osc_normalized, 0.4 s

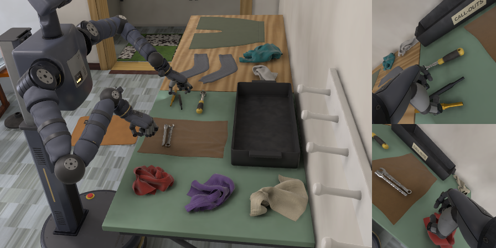R 396 -120 123, 0 0 -100, 98 18 0, 9, tips 17 30 106, 18 64 108, 7 44 74, -10 40 66, -21 39 60. L 449 364 39, -1 -1 -100, -96 -26 1, 26, tips 16 -19 107, 16 -76 108, 6 -43 75, -10 -40 66, -21 -39 60. Base. Camera 801 -1345 1019, -16 82 -55, 99 15 -6

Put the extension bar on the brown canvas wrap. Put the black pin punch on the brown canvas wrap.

[0.000, 0.000, 0.000, 0.000, 0.000, 0.000, 0.81, 0.000, 0.000, 0.000, 0.000, 0.000, 0.000, 0.000, 0.000, 0.000, 0.000, 0.000, 0.000, 0.000, 0.000, 0.000, 0.003, -0.005, -0.013, -0.005, 0.013, 0.000, 0.64, 0.000, 0.015, 0.001, 0.009, 0.038, 0.002, 0.000, -0.006, -0.006, 0.000, 0.000, -0.007, 0.005, 0.000, 0.000, 0.000, 0.000, 0.000]
